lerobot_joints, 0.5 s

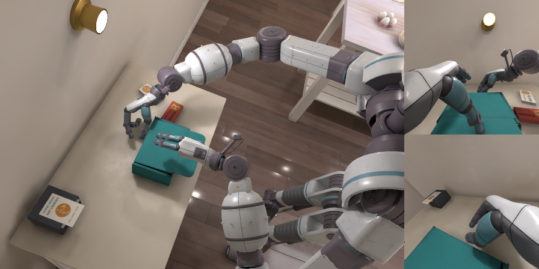R joints 76 29 -83 77 96 -32 34, 767 84 68, -31 67 -67, 94 30 -14, 7, tips 21 39 153, 24 77 155, 9 54 93. L joints 25 39 -40 133 -18 -66 88, 603 100 153, 58 -33 -75, -81 -37 -46, 119, tips 20 18 148, 30 -130 153, 6 -130 155. Torso joints 543. Base. Camera 504 646 1112, 2 -55 -84, -92 -34 20
{"right_j1.pos": 76.5, "right_j2.pos": 29.1, "right_j3.pos": -83.2, "right_j4.pos": 76.9, "right_j5.pos": 95.8, "right_j6.pos": -31.6, "right_j7.pos": 33.7, "right_grip.pos": 6, "right_thumb_x.pos": 21.4, "right_thumb_y.pos": 38.8, "right_thumb_z.pos": 153.4, "right_index_x.pos": 23.7, "right_index_y.pos": 77.2, "right_index_z.pos": 154.9, "right_middle_x.pos": 8.5, "right_middle_y.pos": 54.4, "right_middle_z.pos": 92.5, "left_j1.pos": 24.7, "left_j2.pos": 39.4, "left_j3.pos": -40.5, "left_j4.pos": 132.6, "left_j5.pos": -18.4, "left_j6.pos": -66.1, "left_j7.pos": 88.5, "left_grip.pos": 100, "left_thumb_x.pos": 19.9, "left_thumb_y.pos": 18.5, "left_thumb_z.pos": 148.1, "left_index_x.pos": 29.8, "left_index_y.pos": -129.6, "left_index_z.pos": 153.0, "left_middle_x.pos": 5.5, "left_middle_y.pos": -130.3, "left_middle_z.pos": 154.8, "t1.pos": 542.6, "forward.pos": 0.0, "left.pos": 0.0, "turn_left.pos": 0.0}

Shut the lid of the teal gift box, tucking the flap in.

{"right_j1.pos": 76.4, "right_j2.pos": 29.1, "right_j3.pos": -83.1, "right_j4.pos": 76.7, "right_j5.pos": 96.0, "right_j6.pos": -31.7, "right_j7.pos": 33.5, "right_grip.pos": 6, "right_thumb_x.pos": 21.3, "right_thumb_y.pos": 38.8, "right_thumb_z.pos": 153.3, "right_index_x.pos": 23.7, "right_index_y.pos": 76.8, "right_index_z.pos": 154.8, "right_middle_x.pos": 8.5, "right_middle_y.pos": 54.1, "right_middle_z.pos": 92.3, "left_j1.pos": 22.8, "left_j2.pos": 39.2, "left_j3.pos": -43.3, "left_j4.pos": 127.4, "left_j5.pos": -24.3, "left_j6.pos": -59.2, "left_j7.pos": 90.6, "left_grip.pos": 100, "left_thumb_x.pos": 20.4, "left_thumb_y.pos": 19.1, "left_thumb_z.pos": 148.8, "left_index_x.pos": 29.9, "left_index_y.pos": -129.6, "left_index_z.pos": 153.0, "left_middle_x.pos": 5.6, "left_middle_y.pos": -130.4, "left_middle_z.pos": 154.8, "t1.pos": 542.3, "forward.pos": 0.1, "left.pos": 0.0, "turn_left.pos": 0.0}
